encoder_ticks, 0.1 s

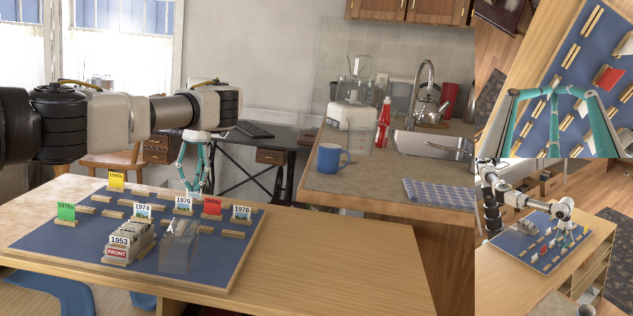R joints 92 76 -94 47 -88 87 17, 485 -715 64, 0 0 -100, -70 71 0, 4, tips 0 -9 199, 7 5 199, -6 4 200. Torso joints 372. Base. Camera -772 -22 561, 80 -54 -27, -54 -84 8
3091,2910,977,2587,1050,3032,2243,4,0,-9,199,7,5,199,-6,4,200,372,0,0,2048

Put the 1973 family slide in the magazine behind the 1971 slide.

3090,2910,977,2587,1051,3032,2243,0,0,-11,199,3,2,199,-6,3,200,372,0,0,2048
